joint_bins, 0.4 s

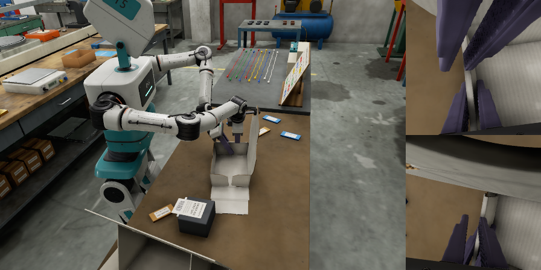R joints 83 7 -94 65 -81 64 -126, 524 88 893, 0 39 -92, 2 -92 -39, 19. L joints 97 17 -127 108 -128 60 -71, 493 79 827, 48 1 -88, 2 -100 0, 14. Torso joints 380. Base. Camera 539 -1128 1700, -13 83 -54, 99 12 -5

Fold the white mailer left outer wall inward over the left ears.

134 129 130 134 129 132 133 40 128 128 128 130 127 129 129 27 128 128 128 128
